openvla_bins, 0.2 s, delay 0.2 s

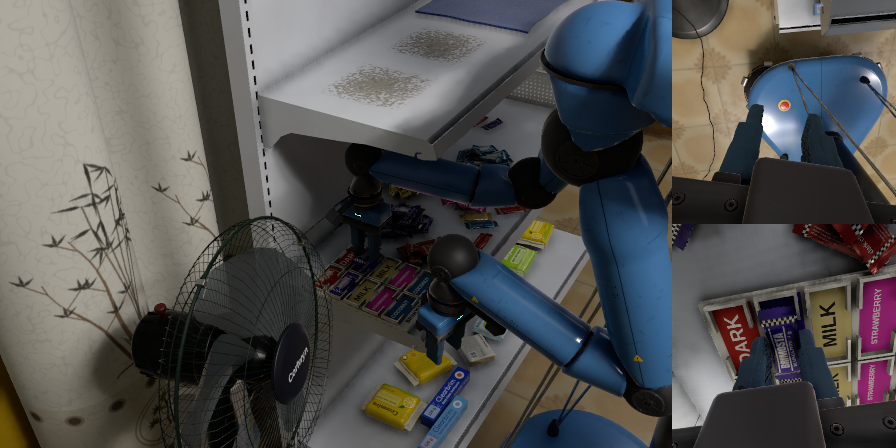R 64 58 1508, 5 82 57, 82 29 -49, 27. L 184 210 1227, 5 71 70, 76 -48 44, 36. Base. Camera 1669, -5 -82 -57

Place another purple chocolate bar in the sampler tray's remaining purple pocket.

128 131 130 129 128 127 46 128 128 128 128 128 128 98 128 128 128
